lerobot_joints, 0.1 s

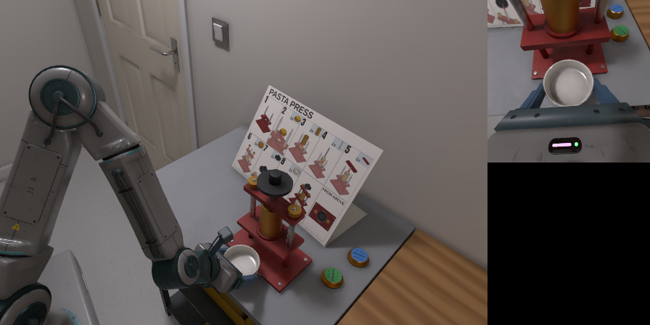R joints -35 37 -62 144 124 57 44, 497 -69 915, 70 13 -70, 18 -98 -1, 90. Torso joints 506. Camera 240 -465 1641, 43 63 -65, 84 -55 2
{"j1.pos": -34.8, "j2.pos": 37.1, "j3.pos": -61.9, "j4.pos": 144.2, "j5.pos": 124.1, "j6.pos": 57.0, "j7.pos": 44.4, "grip.pos": 82, "t1.pos": 505.5}

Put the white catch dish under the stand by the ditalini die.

{"j1.pos": -34.5, "j2.pos": 37.6, "j3.pos": -61.5, "j4.pos": 144.2, "j5.pos": 124.5, "j6.pos": 57.4, "j7.pos": 44.2, "grip.pos": 70, "t1.pos": 505.6}
